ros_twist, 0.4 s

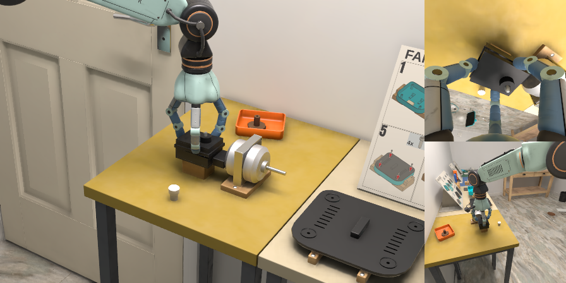R 424 492 929, 5 -3 -100, 97 24 5, 62, tips 0 -38 146, 34 20 146, -34 20 146. Camera 1320 -379 1650, -60 62 -50, 70 71 3

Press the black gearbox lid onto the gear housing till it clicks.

twist: {linear: {x: 0.003, y: -0.002, z: -0.015}, angular: {x: 0.09, y: 0.10, z: 0.00}}
gripper: {position: 0.047}
thumb: {thumb_x: 0.000, thumb_y: 0.000, thumb_z: 0.000}
index: {index_x: 0.000, index_y: 0.000, index_z: 0.000}
middle: {middle_x: 0.000, middle_y: 0.000, middle_z: 0.000}
